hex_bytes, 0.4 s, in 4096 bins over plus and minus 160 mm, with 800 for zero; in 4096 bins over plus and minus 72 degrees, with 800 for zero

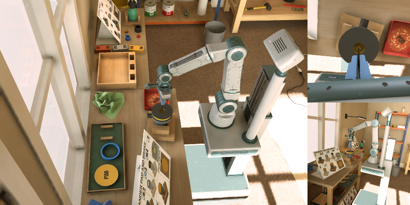R 81 1281 1081, 0 100 1, -26 -1 97, 4. Base. Camera 1530, 2 77 64, 100 -2 0

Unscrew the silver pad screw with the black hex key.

7FF8057FF8037FF2FCFF8800800800
